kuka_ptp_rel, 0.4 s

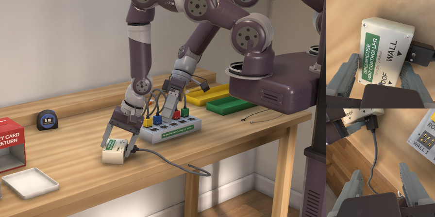R joints -41 45 46 58 69 35 -59, 356 230 112, -17 57 -81, 61 -58 -54, 60. L joints 29 63 7 114 -158 25 84, 385 410 39, 20 29 -93, -67 -65 -35, 70. Torso joints 785. Camera -885 1323 715, 71 -62 -33, -65 -76 3

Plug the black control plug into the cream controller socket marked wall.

L: PTP_REL {A1 -0.78, A2 -0.14, A3 -1.05, A4 -0.70, A5 2.90, A6 -1.81, A7 -3.10}
L: GRIP(59.9)
